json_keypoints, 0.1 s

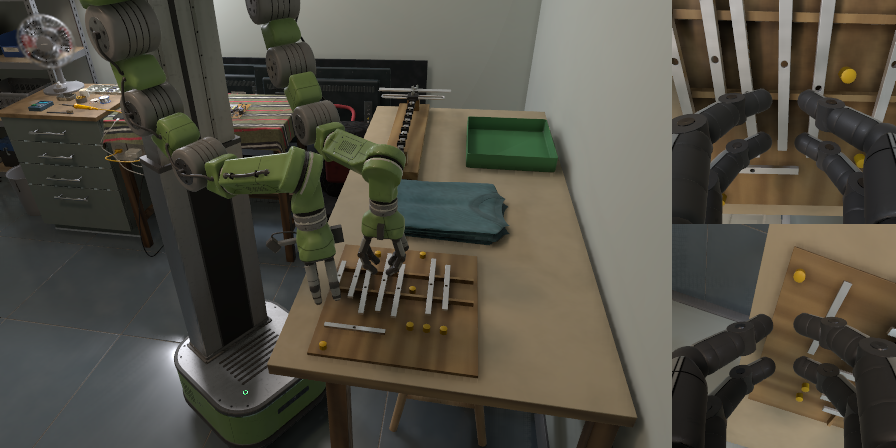R 607 -153 162, 18 0 -98, -77 62 -14, 14, tips 18 -15 147, 18 15 147, -18 15 146, -18 -15 147. L 577 51 96, -1 1 -100, 84 54 -1, 18, tips 19 17 146, 18 -17 147, -18 -17 147, -18 17 147. Base. Camera 1196 -674 827, -61 58 -54, 71 71 -4
{"right": {"points": [585.0, -153.1, 279.6, 620.1, -163.9, 164.1, 593.9, -142.7, 159.2], "thumb": [18.4, -15.0, 146.7], "index": [18.4, 15.0, 146.7], "middle": [-18.4, 14.8, 146.4], "ring": [-18.4, -15.1, 146.6]}, "left": {"points": [578.6, 50.2, 216.3, 593.1, 61.1, 96.2, 561.2, 40.9, 96.5], "thumb": [18.8, 17.0, 146.3], "index": [18.4, -16.7, 146.7], "middle": [-18.4, -17.0, 146.7], "ring": [-18.4, 16.7, 146.7]}, "base": [0.0, 0.0, 0.000]}

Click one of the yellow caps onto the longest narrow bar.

{"right": {"points": [585.2, -153.3, 279.5, 620.1, -164.0, 164.0, 594.1, -142.9, 159.1], "thumb": [18.4, -14.8, 146.7], "index": [18.4, 14.7, 146.6], "middle": [-18.4, 15.2, 146.3], "ring": [-18.4, -15.8, 146.3]}, "left": {"points": [582.1, 42.6, 166.2, 597.8, 52.9, 46.2, 566.2, 32.8, 46.2], "index": [18.4, -16.8, 146.7], "middle": [-18.4, -16.6, 146.7], "ring": [-18.4, 16.8, 146.7]}, "base": [0.0, 0.3, 0.000]}
